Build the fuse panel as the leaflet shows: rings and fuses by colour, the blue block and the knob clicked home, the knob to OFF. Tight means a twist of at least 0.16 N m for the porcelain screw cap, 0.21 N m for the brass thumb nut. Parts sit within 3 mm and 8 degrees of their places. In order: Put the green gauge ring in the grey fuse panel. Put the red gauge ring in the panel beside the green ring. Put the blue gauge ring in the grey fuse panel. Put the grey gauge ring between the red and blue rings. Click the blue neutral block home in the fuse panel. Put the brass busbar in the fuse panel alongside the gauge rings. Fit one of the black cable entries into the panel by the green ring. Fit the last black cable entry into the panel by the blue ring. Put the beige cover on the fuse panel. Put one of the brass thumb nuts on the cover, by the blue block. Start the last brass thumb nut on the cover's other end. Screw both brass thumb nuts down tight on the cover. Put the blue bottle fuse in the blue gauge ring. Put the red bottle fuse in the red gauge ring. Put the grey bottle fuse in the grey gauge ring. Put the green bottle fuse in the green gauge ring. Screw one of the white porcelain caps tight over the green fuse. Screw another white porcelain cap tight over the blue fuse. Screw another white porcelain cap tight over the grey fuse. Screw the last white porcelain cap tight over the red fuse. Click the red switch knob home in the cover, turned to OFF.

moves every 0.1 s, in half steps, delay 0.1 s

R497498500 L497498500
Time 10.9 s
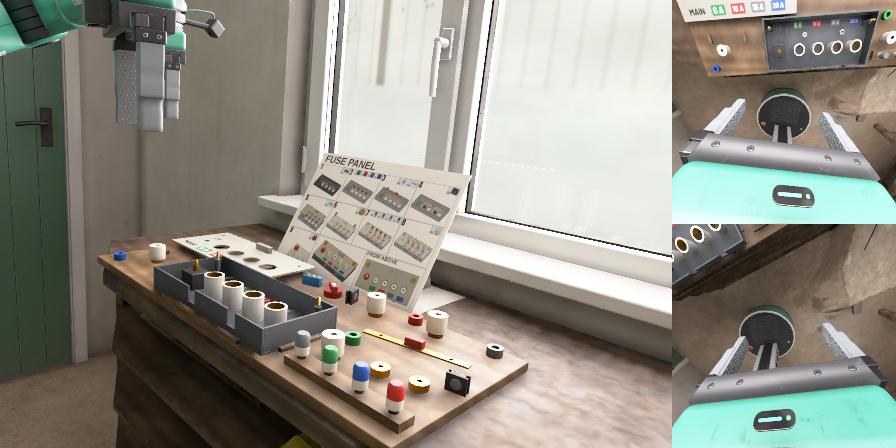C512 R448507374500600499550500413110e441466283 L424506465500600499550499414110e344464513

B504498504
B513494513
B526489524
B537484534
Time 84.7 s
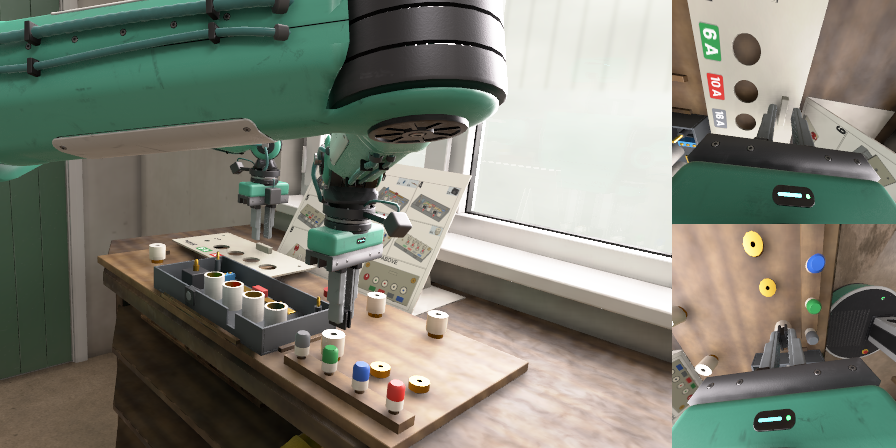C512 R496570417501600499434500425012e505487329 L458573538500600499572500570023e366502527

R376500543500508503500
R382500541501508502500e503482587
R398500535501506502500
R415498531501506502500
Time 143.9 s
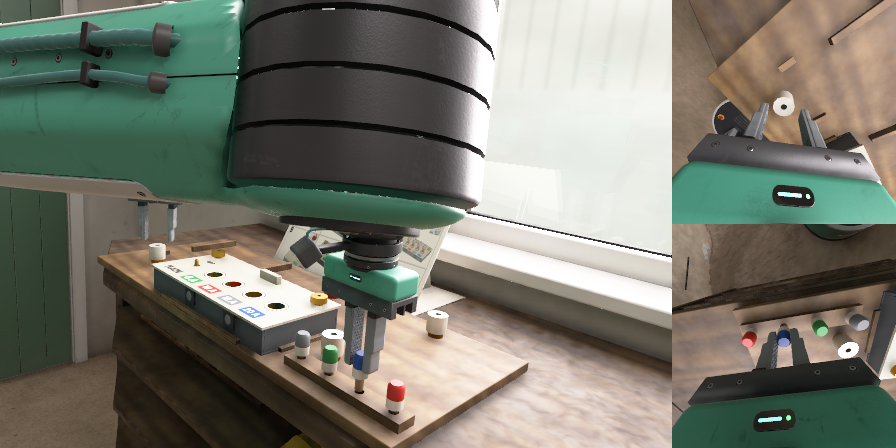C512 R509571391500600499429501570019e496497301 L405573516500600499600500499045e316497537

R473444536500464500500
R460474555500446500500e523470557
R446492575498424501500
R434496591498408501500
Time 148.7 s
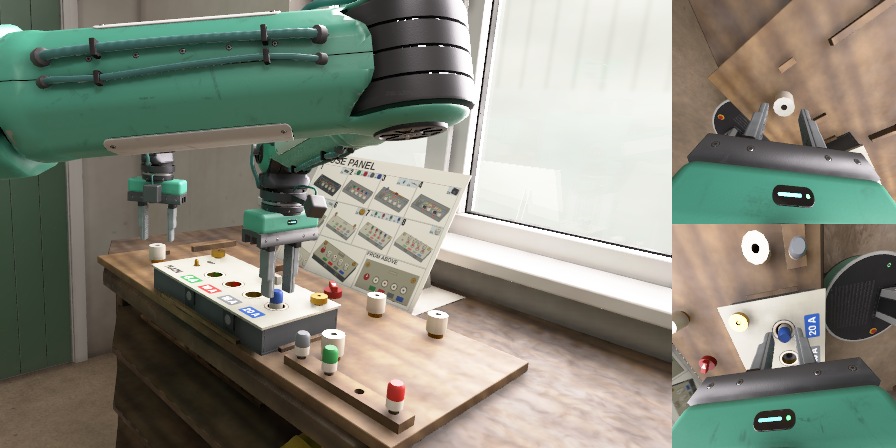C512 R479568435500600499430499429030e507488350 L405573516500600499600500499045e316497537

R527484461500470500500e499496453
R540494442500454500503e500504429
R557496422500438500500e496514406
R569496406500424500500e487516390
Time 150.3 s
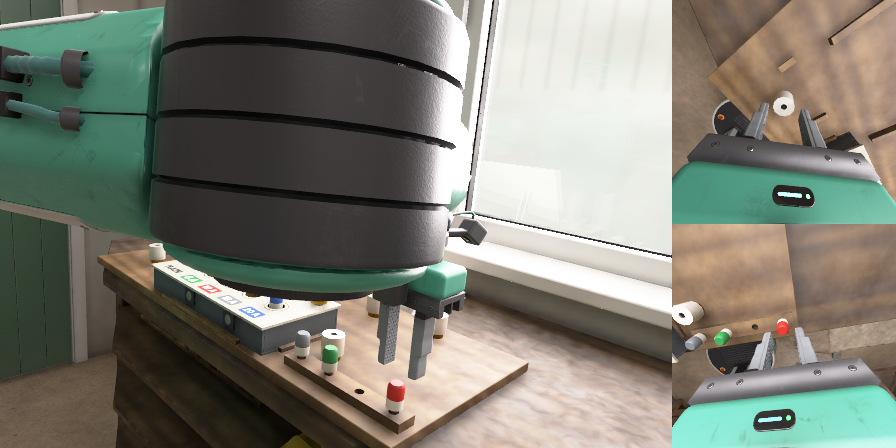C512 R519570380500600499569499428033e492500293 L405573516500600499600500499045e316497537

hold
hold
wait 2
R497496503
hold
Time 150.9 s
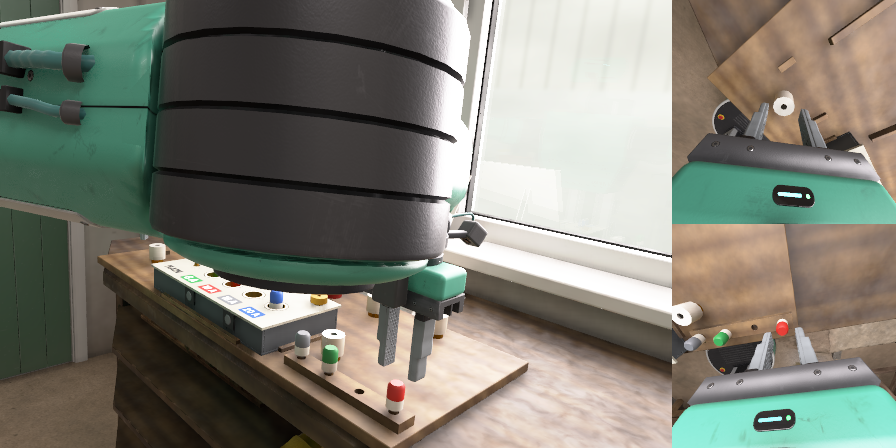C512 R519570380500600499569499428033e492500293 L405573516500600499600500499045e316497537

hold
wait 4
R497512500
R496528501
R497534500
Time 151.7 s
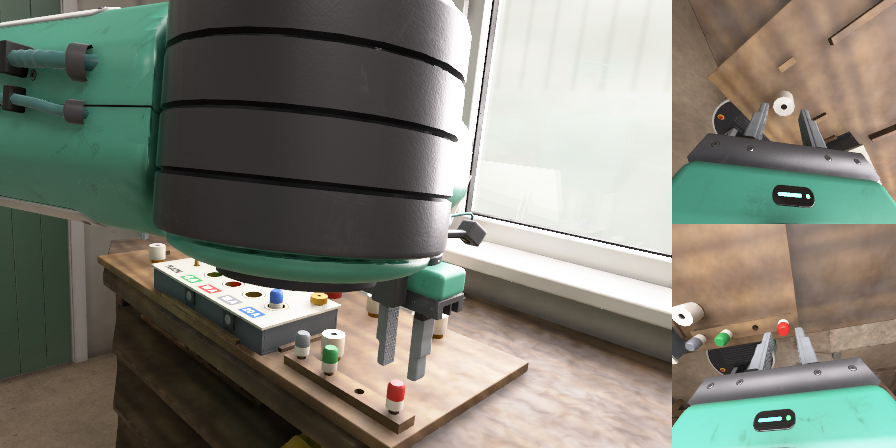C512 R519572381500600499569499428033e492501294 L405573516500600499600500499045e316497537

R497534500
R497524500
R496512498
hold
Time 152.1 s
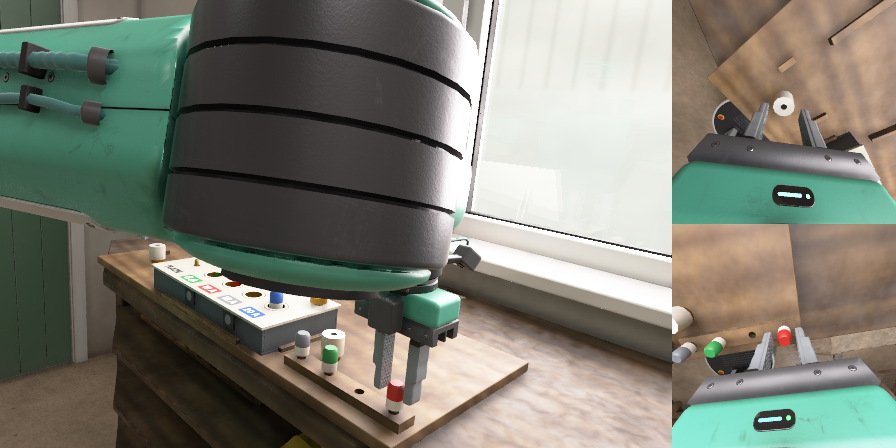C512 R519578381500600499569499428033e493502294 L405573516500600499600500499045e316497537

R499500498
R500498500500500500467
hold
R497498500
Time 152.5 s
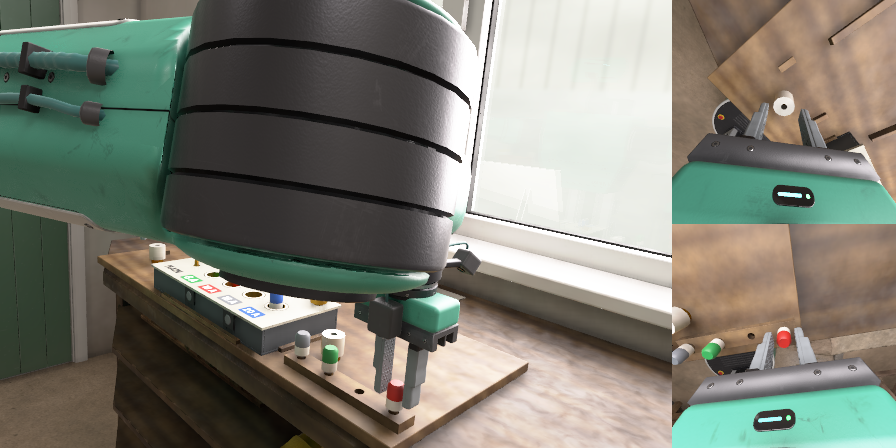C512 R519579381500600499569499428020e493502294 L405573516500600499600500499045e316497537

hold
hold
hold
R497484500
R496468501
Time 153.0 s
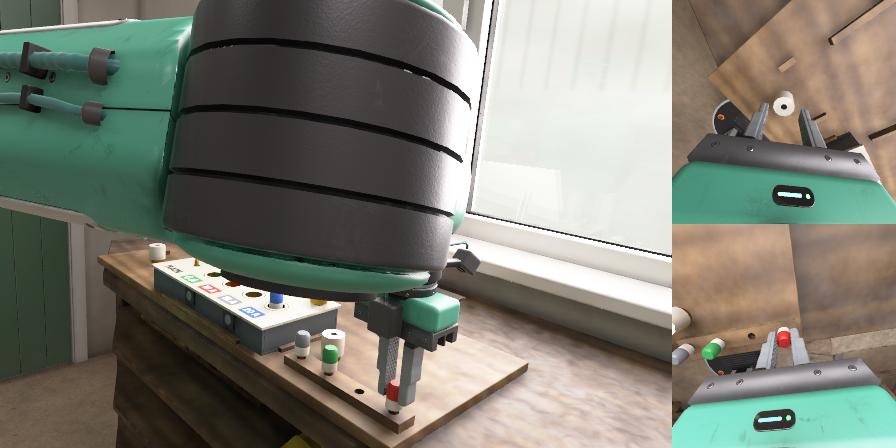C512 R519578381500600499569499428019e493502294 L405573516500600499600500499045e316497537

R491440508
R482416518
R468418536
R452436555e524470546
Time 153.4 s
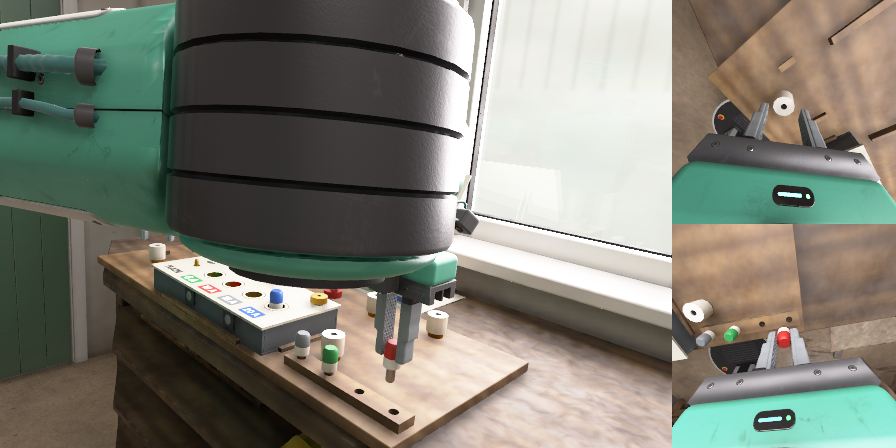C512 R515563385501600499569499427019e493499295 L405572516500600499600500499045e316497537

R438464575e532464565
R427488589e538466584
R417498600e539468601
R413500604e537470616
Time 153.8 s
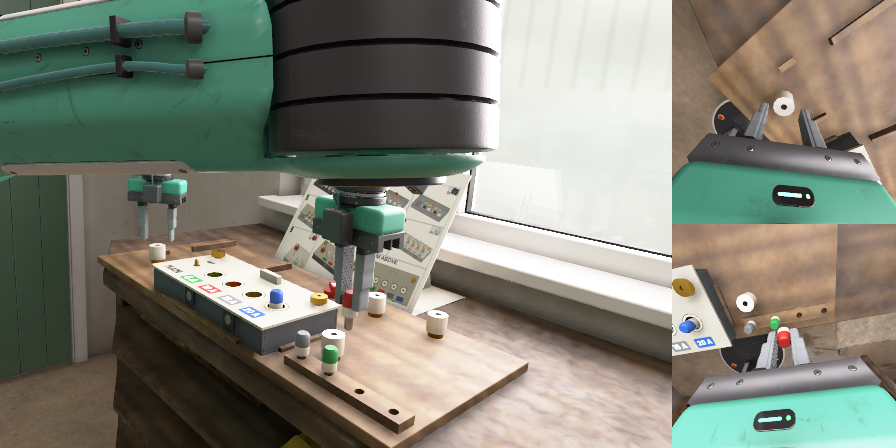C512 R500558404501600499569498427019e501491313 L405573516500600499600500499045e316497537

R410500604501498502500e530472624
R408500605e523474631
R410500607e514478636
R411500605e504482639
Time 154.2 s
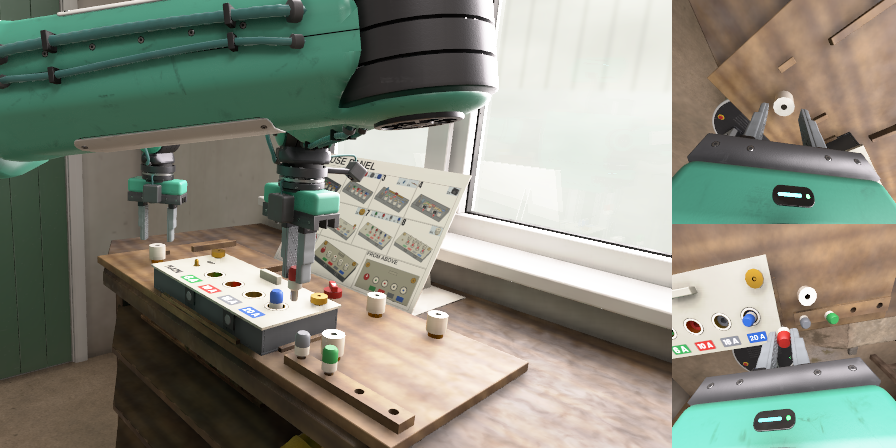C512 R481559427501600498569498428019e506485340 L405573516500600499600500499045e316497537

R414500603e494486637
R419500599e486492631
R428500588e481498616
R439504573501500502500e480502596
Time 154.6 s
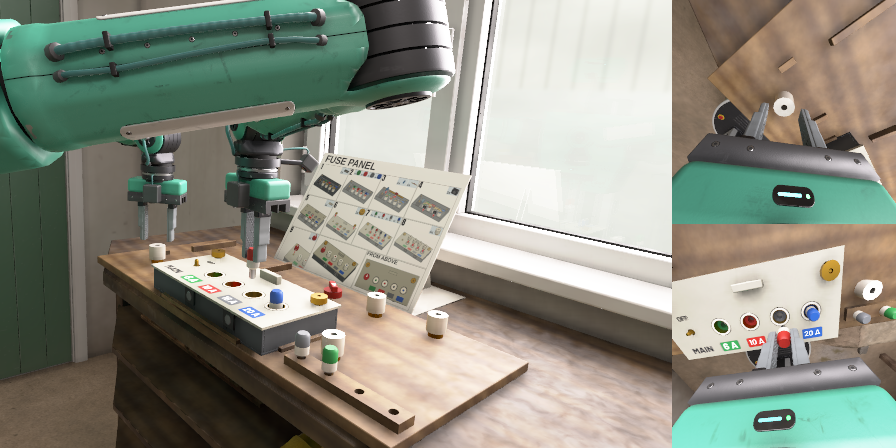C512 R464559449501600498569498428019e503483368 L405573516500600499600500499045e316497537

R456522551
R474536531
R487534516
R495524504
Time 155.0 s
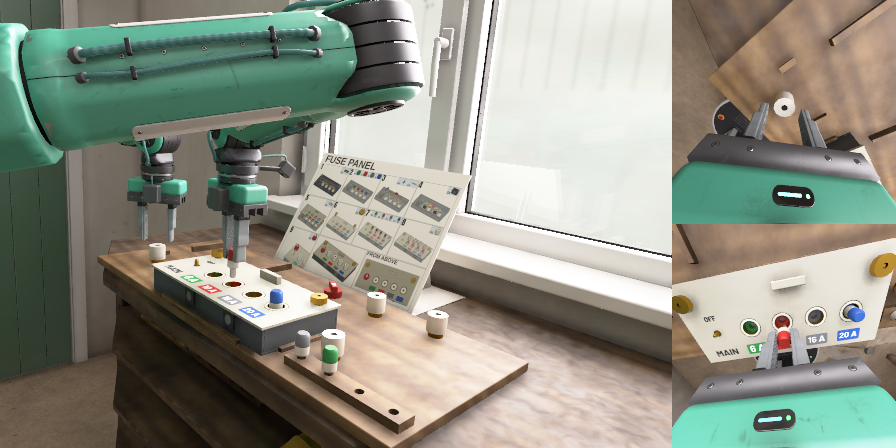C512 R457566457500600499569499428019e501486380 L405573516500600499600500499045e316497537

R499512498
hold
hold
hold
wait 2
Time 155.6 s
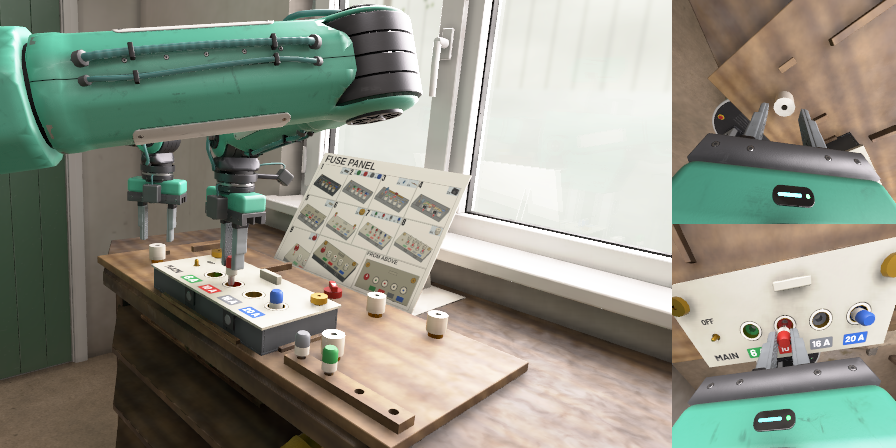C512 R457567458500600499569499428019e501487380 L405573516500600499600500499045e316497537

R502498496
hold
hold
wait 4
R502502499
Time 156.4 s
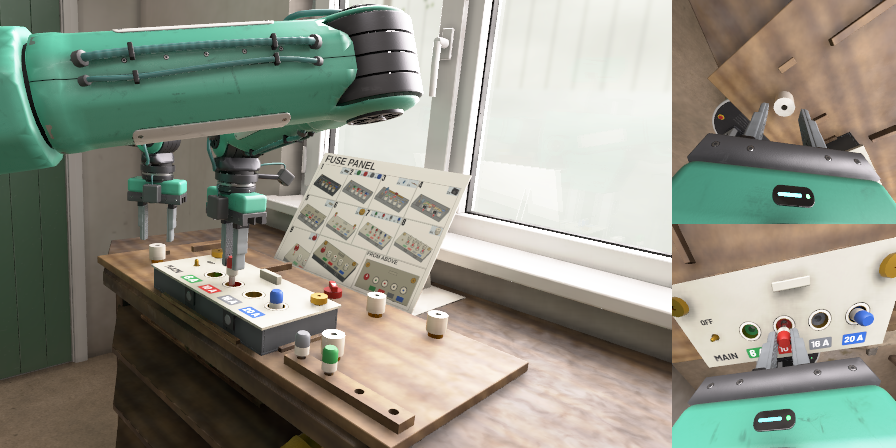C512 R458567457500600499569499428019e501487380 L405573516500600499600500499045e316497537

R502506499
R502508499
R502508499
R502510499
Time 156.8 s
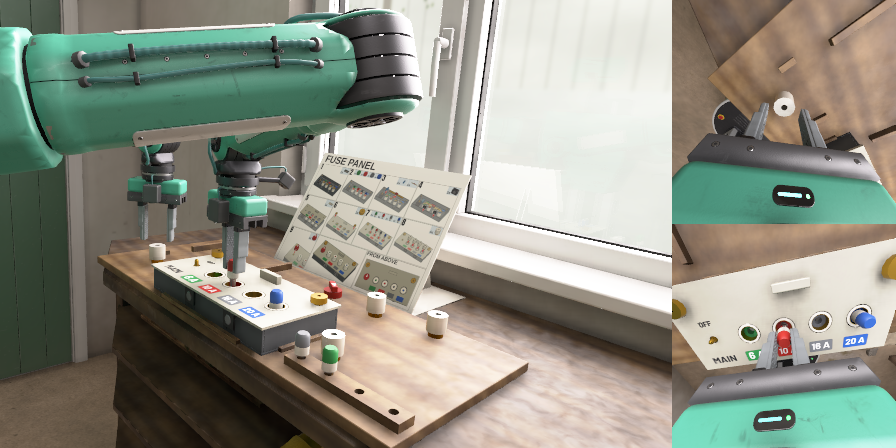C512 R458569457500600499569499428019e501488380 L405573516500600499600500499045e316497537

R502512499
R499512498
R499512498
R500510497
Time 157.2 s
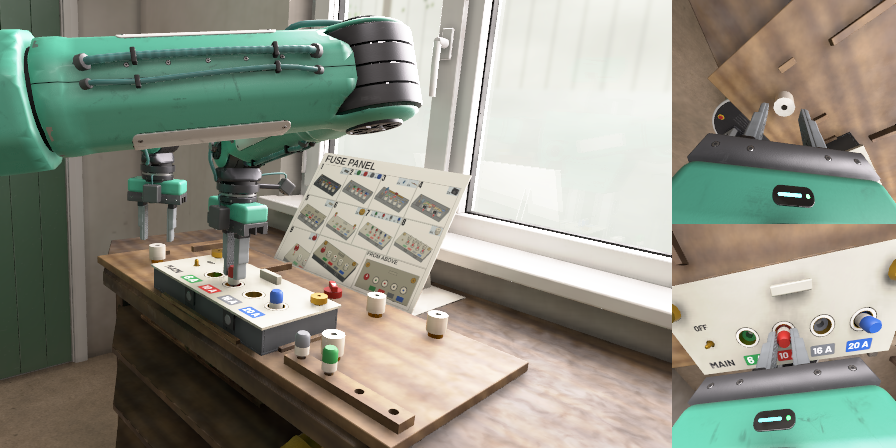C512 R458572458501600499569499428019e501490381 L405573516500600499600500499045e316497537

R500506497
hold
hold
R499500498500500500511
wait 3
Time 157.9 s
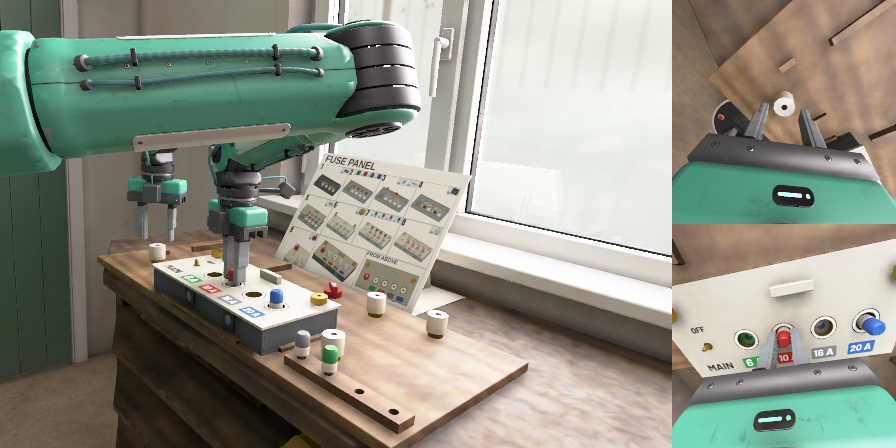C512 R458573458501600499569499428019e501490381 L405573516500600499600500499045e316497537

hold
hold
hold
hold
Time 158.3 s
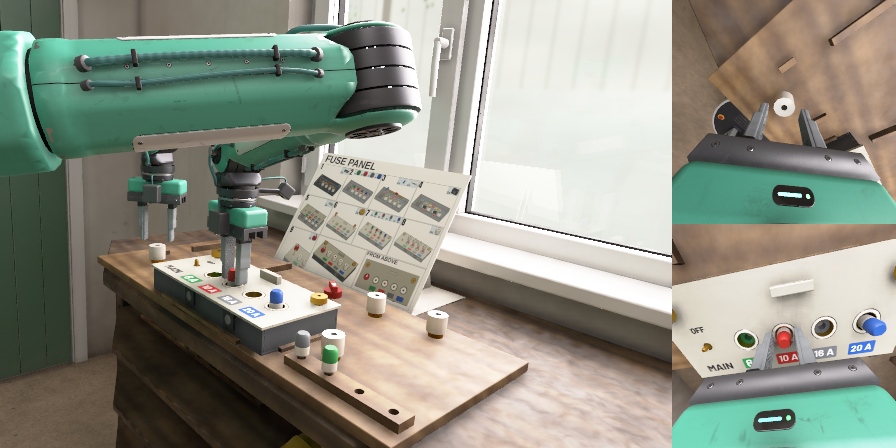C512 R458573458501600499569499428030e501490381 L405573516500600499600500499045e316497537

hold
hold
R500480497
R500464494
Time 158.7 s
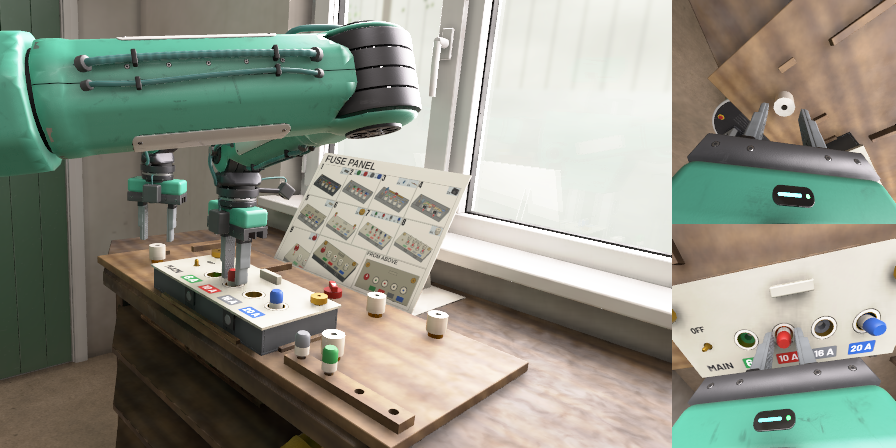C512 R458572458500600499569499428030e501490380 L405573516500600499600500499045e316497537

R505462488
R513470478e505484475
R527482461e509484458
R539494440500500500503
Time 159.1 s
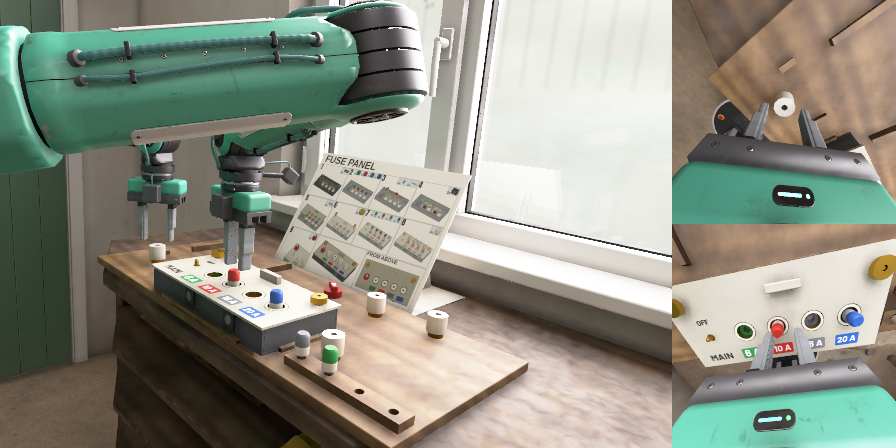C512 R461566453501600499569499428030e502486374 L405573516500600499600500499045e316497537

R554496419
R567498403
R575498394
R575498391e503510371
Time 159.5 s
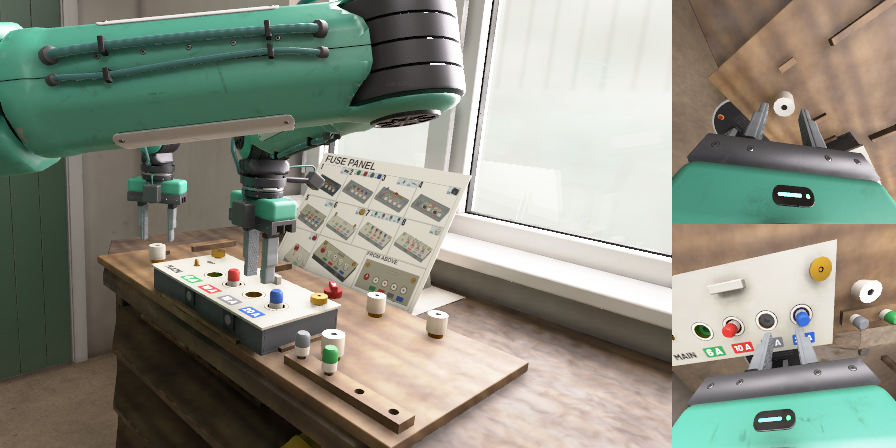C512 R475565433500600499569499428033e507488349 L405573516500600499600500499045e316497537

R569496399499502498500e495510378
R559498412e489512396
R546506434e490516424
R532514454e492514451
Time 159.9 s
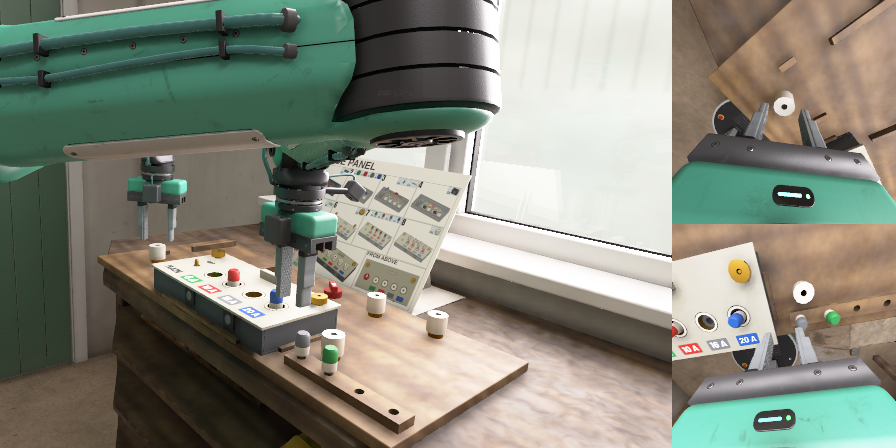C512 R488566414500600499569499427033e505490325 L405572516500600499600500499045e316497537

R516520473500500500500
R506520489
R502512496
hold
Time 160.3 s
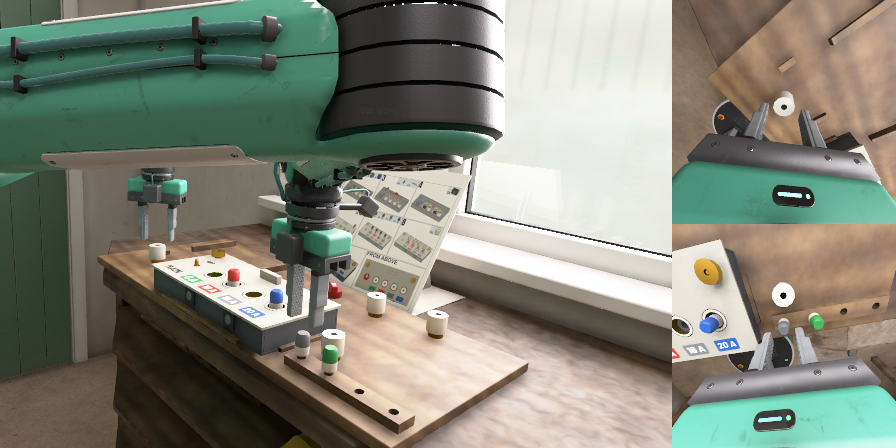C512 R491570411500600499569499428033e504493322 L405573516500600499600500499045e316497537

hold
hold
hold
R497498500
hold
R497498500
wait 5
R499512498
R499526498
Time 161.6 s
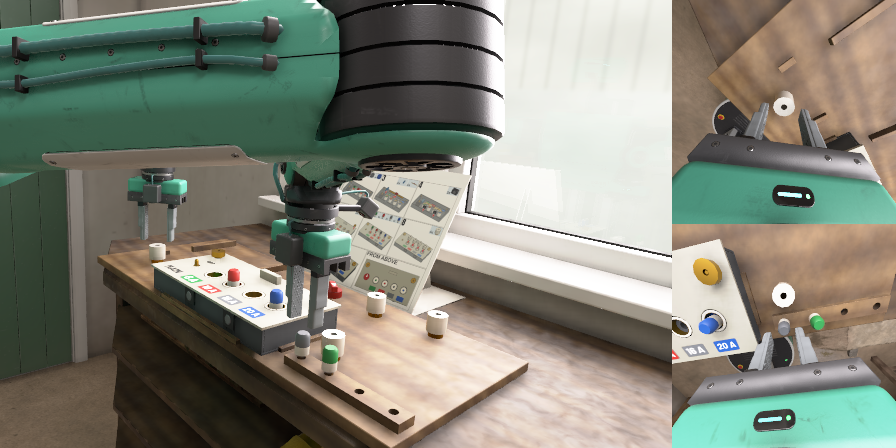C512 R490570411500600499569499427033e504493322 L405573516500600499600500499045e316497537

R499534498
R499532498
R499522498
R497512500
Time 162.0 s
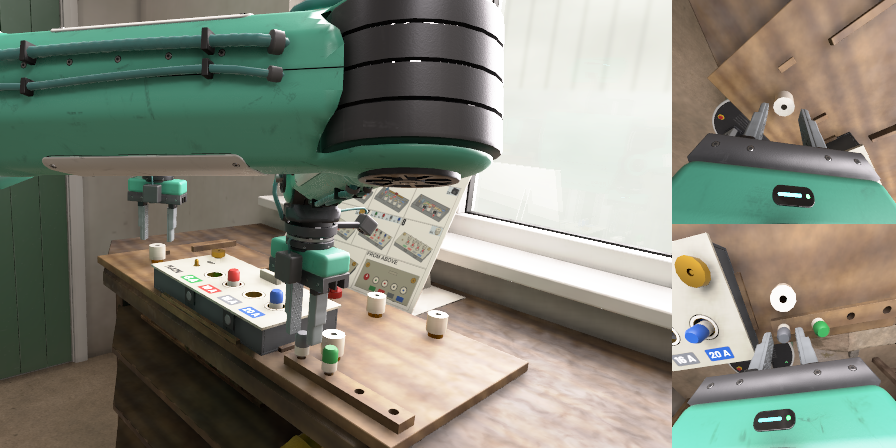C512 R490577411500600499569499427033e505496323 L405573516500600499600500499045e316497537

hold
hold
R499498498500500500467
hold
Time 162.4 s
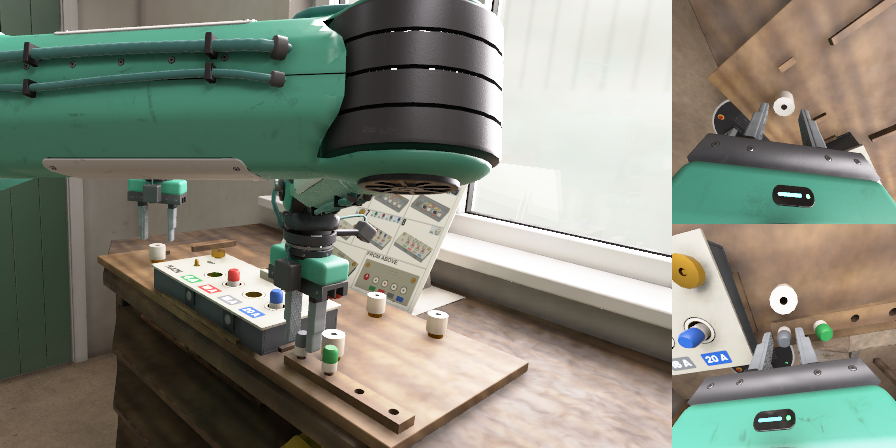C512 R490578411500600499569499428033e505496323 L405573516500600499600500499045e316497537

hold
hold
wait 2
R500488500
R498472501
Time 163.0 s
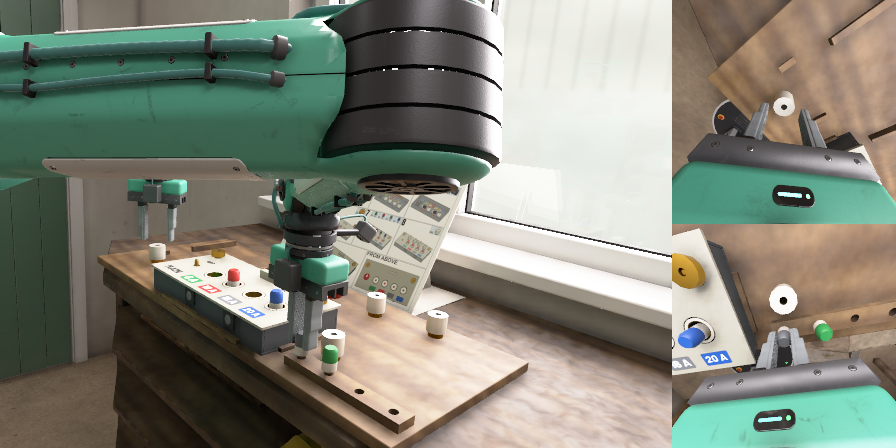C512 R490578411500600499569499427019e505496323 L405573516500600499600500499045e316497537

R492444507e498476504
R486424515e498464513
R478420530
R468430546
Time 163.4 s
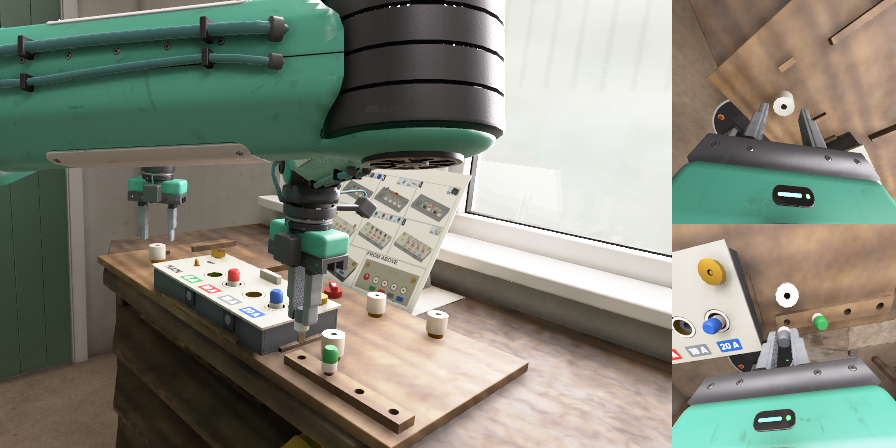C512 R489566413500600499569499427019e504489325 L405573516500600499600500499045e316497537

R458456565
R450484577
R445498584e505482610
R445500584e499482606
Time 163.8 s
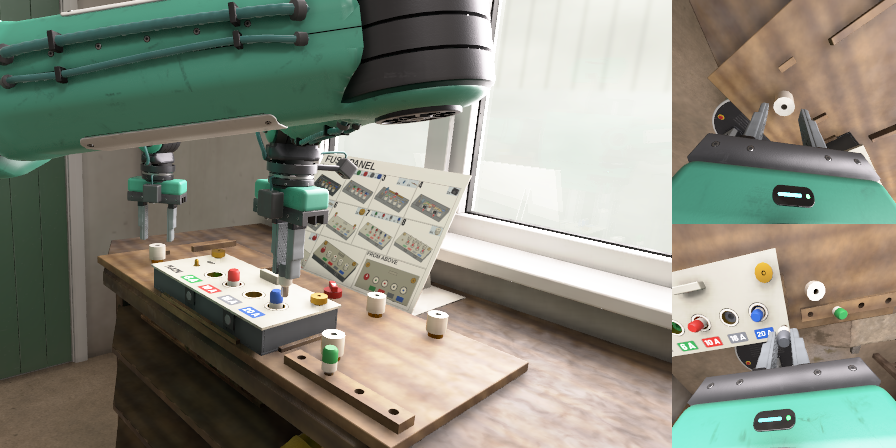C512 R480558428500600499569499427019e506484345 L405573516500600499600500499045e316497537

R449502573
R457506561
R471522543
R481536527
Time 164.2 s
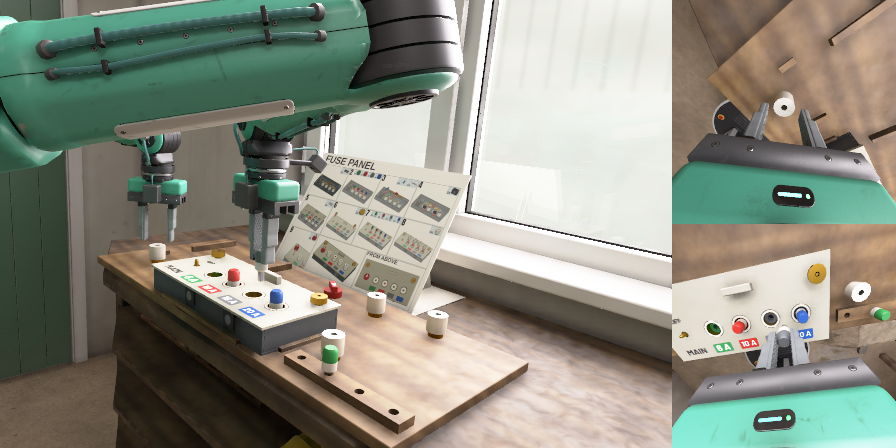C512 R470560444501600499569499427019e505484362 L405573516500600499600500499045e316497537

R489534512
R495522504
R499510498
hold
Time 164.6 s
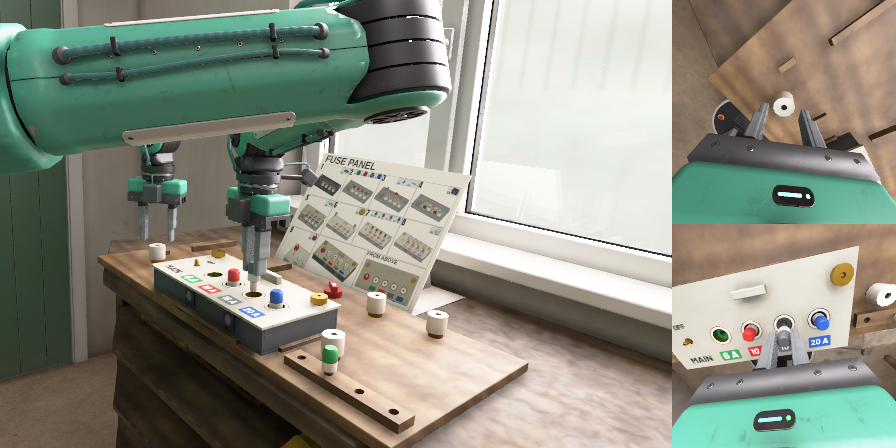C512 R468566447501600499569499427019e505487365 L405573516500600499600500499045e316497537

hold
hold
hold
hold
R500498497
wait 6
R500504497
R502508499
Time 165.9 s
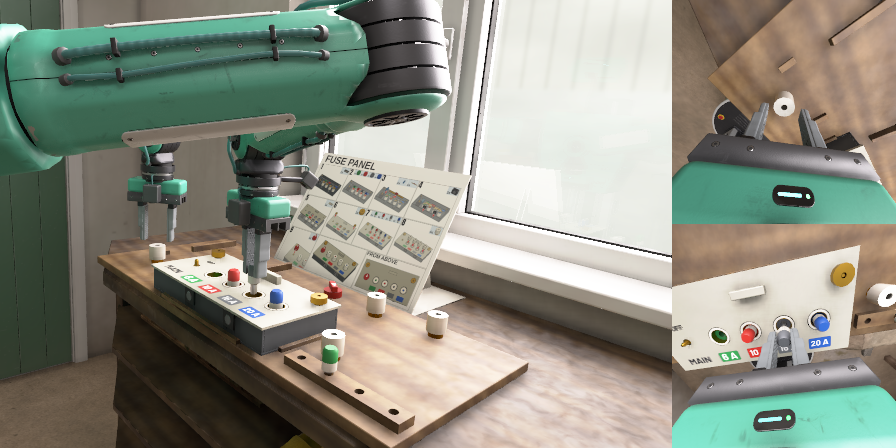C512 R468566447501600499569499427019e505487365 L405573516500600499600500499045e316497537

R502512499
R499512498
R499512498
R499512498e498504510
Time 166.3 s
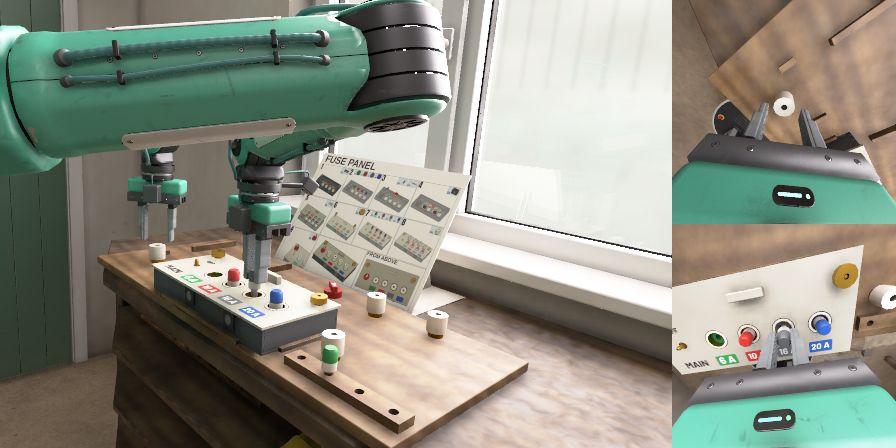C512 R468569447501600499569499427019e505488366 L405573516500600499600500499045e316497537

R499512498e498504510
R499512498e500506506
R500510497
R500506497
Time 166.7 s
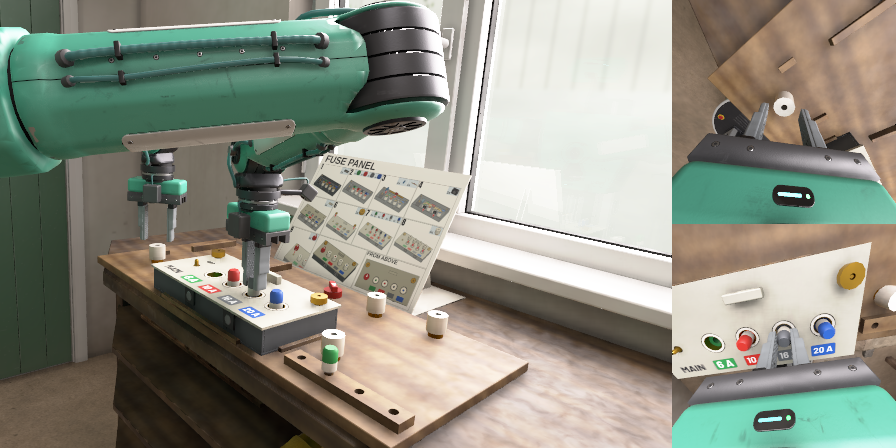C512 R468572447501600499569499427019e505489366 L405573516500600499600500499045e316497537

hold
hold
R499500498500500500511
hold
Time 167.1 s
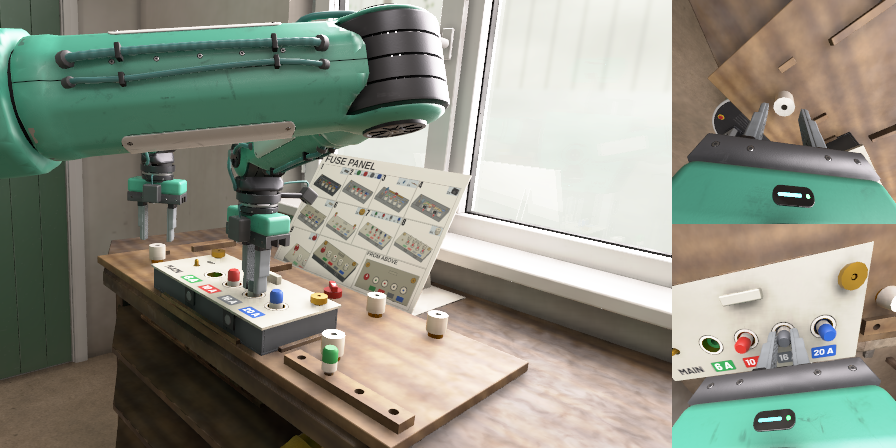C512 R468573447501600499569499427019e505489366 L405573516500600499600500499045e316497537

hold
hold
hold
hold
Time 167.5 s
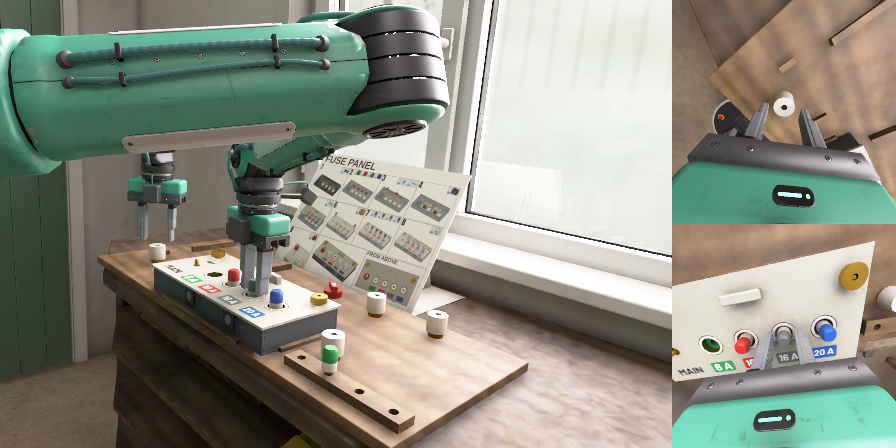C512 R468573447501600499569499427030e505489366 L405573516500600499600500499045e316497537

hold
hold
hold
hold
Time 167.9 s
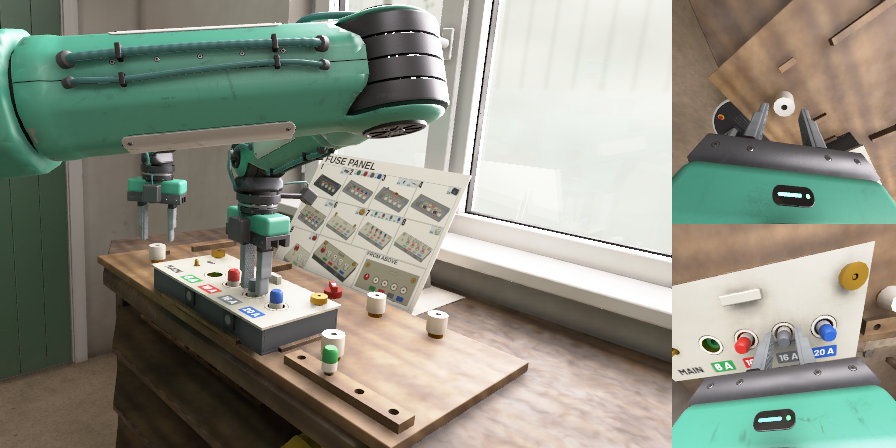C512 R468573447501600499569499427030e505489366 L405573516500600499600500499045e316497537

hold
R500482497
R502464496
R505462490
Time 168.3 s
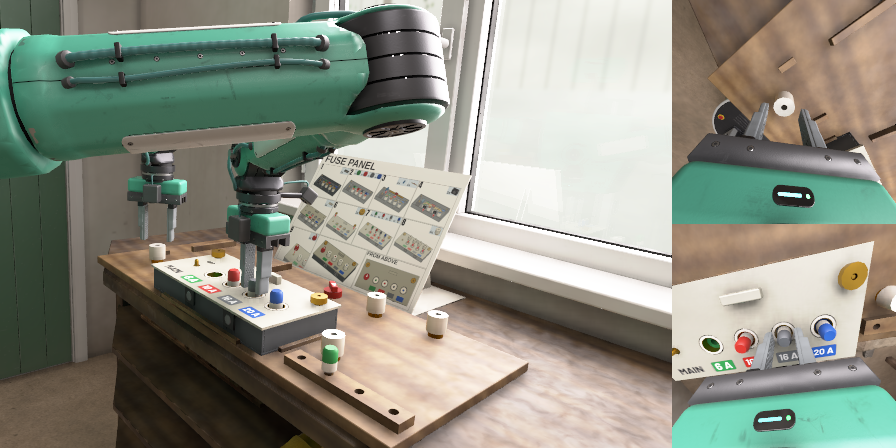C512 R469571446501600499569499427030e505488365 L405573516500600499600500499045e316497537

R511470480
R524484461
R540494442500498500503
R554496422e507502407
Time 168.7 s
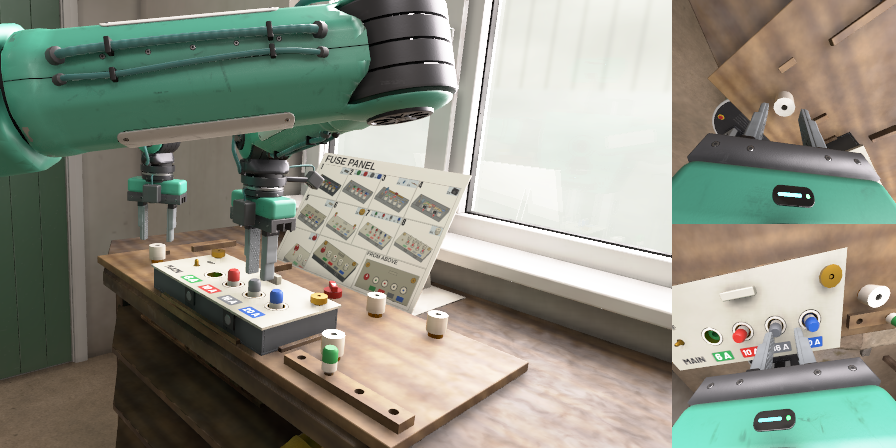C512 R473566441500600499569499428031e506487355 L405573516500600499600500499045e316497537

R564496406e501504391
R572498396e495514378
R575498394e487518377
R568498402
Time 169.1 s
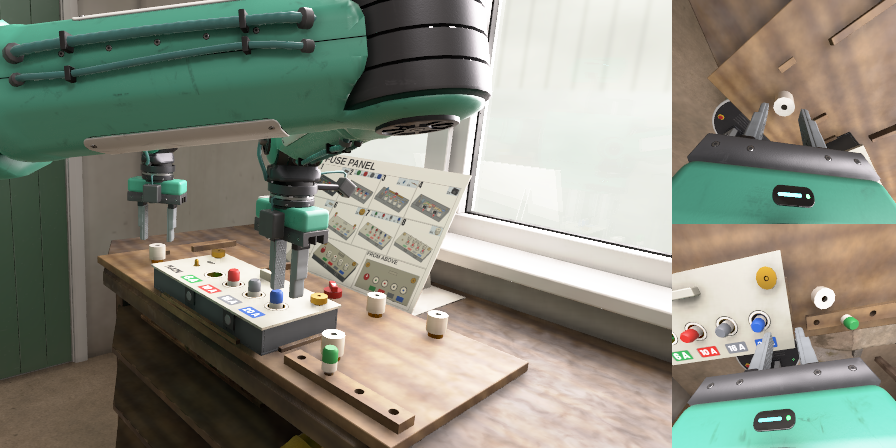C512 R487565420500600500569500428033e505489328 L405573516500600499600500499045e316497537

R559498415499500498500
R545506435
R530514455
R518520474
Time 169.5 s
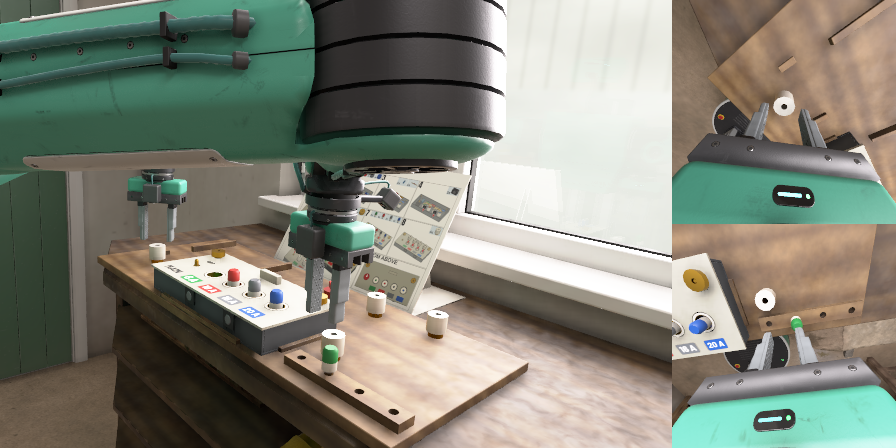C512 R499566403500600499570500428033e501494311 L405572516500600499600500499045e316497537

R508518488
R500510494
hold
hold
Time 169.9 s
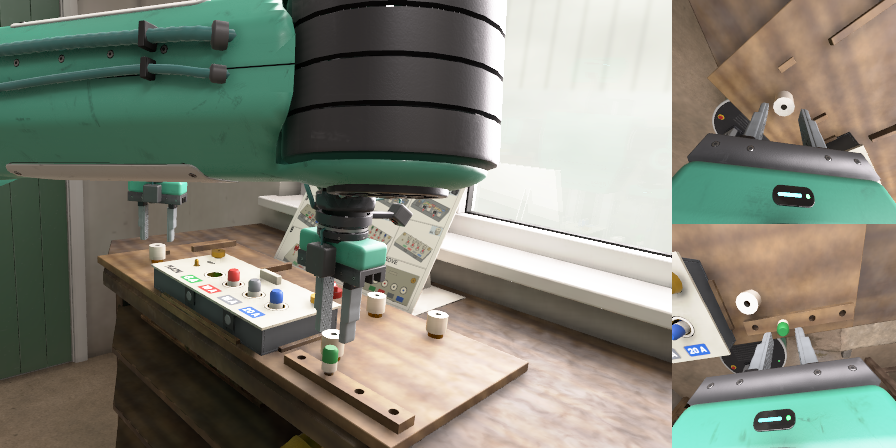C512 R501570401500600499569499428033e500495310 L405573516500600499600500499045e316497537

hold
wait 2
R498498501
hold
hold
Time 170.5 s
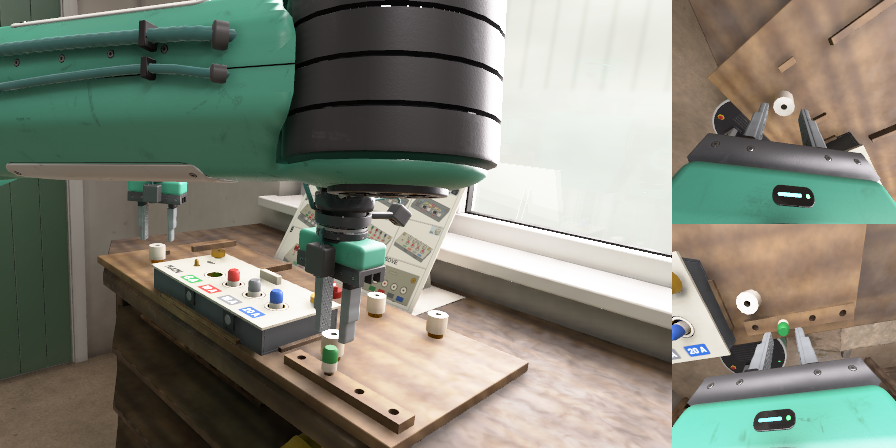C512 R500570401500600499569499428033e500495310 L405573516500600499600500499045e316497537

R497498500
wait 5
R499514498
R496528498500502500500
R496534498
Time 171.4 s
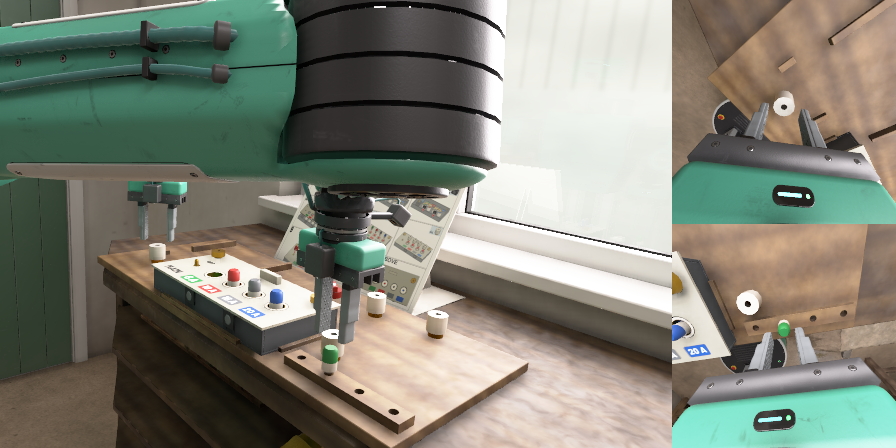C512 R500572401500600499569499428033e501496311 L405573516500600499600500499045e316497537

R496532498e505502512
R499522498
R499510498
hold
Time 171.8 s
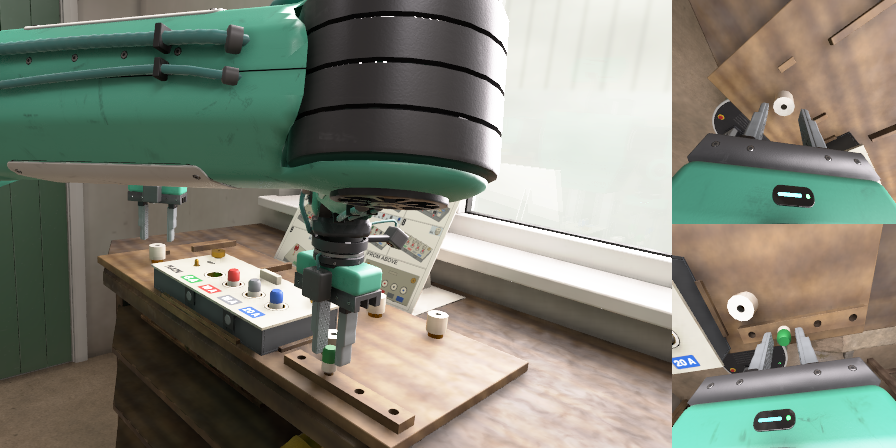C512 R500578401500600499569499427033e501497312 L405573516500600499600500499045e316497537

R497500500
R497500500502500499467
hold
R499498498
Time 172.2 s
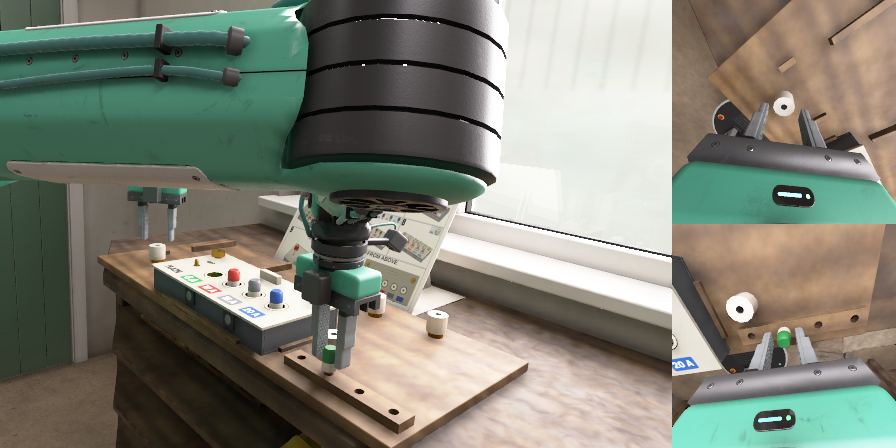C512 R500579401501600499569499428033e501497312 L405573516500600499600500499045e316497537

hold
hold
hold
hold
